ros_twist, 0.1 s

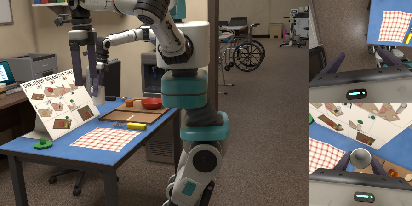R 520 -200 923, 21 1 -98, 4 -100 0, 70. L 348 366 1109, 0 0 -100, 0 -100 0, 128. Base. Camera -89 1482 1331, 17 -95 -26, -98 -17 -4

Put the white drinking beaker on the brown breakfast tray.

right_twist: {linear: {x: -0.070, y: -0.221, z: 0.000}, angular: {x: 0.00, y: 0.00, z: 0.00}}
right_gripper: {position: 0.061}
left_twist: {linear: {x: 0.000, y: 0.000, z: 0.000}, angular: {x: 0.00, y: 0.00, z: 0.00}}
left_gripper: {position: 0.128}
cmd_vel: {linear: {x: 0.000, y: 0.000}, angular: {z: 0.00}}
